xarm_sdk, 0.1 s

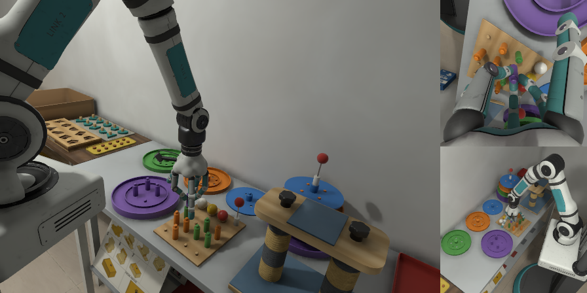R 443 -154 106, 0 -1 -100, 76 -65 1, 12, tips 0 -14 145, 99 -32 140, 8 12 145, -8 12 146, -90 -29 144. Base. Camera -172 -459 583, 86 31 -40, 37 -92 9
arm.set_servo_cartesian([443.3, -154.4, 105.9, 179.6, 0.1, 49.4])
arm.set_gripper_position(67)
arm.move_thumb(0.0, -13.8, 145.4)
arm.move_index(98.8, -32.0, 140.4)
arm.move_middle(8.4, 11.8, 145.5)
arm.move_ring(-8.5, 11.6, 145.8)
arm.move_little(-90.4, -29.3, 144.3)
base.move(0.0, 0.0, 0.0)

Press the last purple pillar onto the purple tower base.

arm.set_servo_cartesian([445.5, -105.6, 116.2, 180.1, -0.1, 53.4])
arm.set_gripper_position(0)
arm.move_thumb(0.0, 2.2, 135.5)
arm.move_index(94.8, -31.1, 142.5)
arm.move_middle(0.4, -0.3, 136.4)
arm.move_ring(0.5, -1.4, 136.8)
arm.move_little(-89.6, -28.9, 144.6)
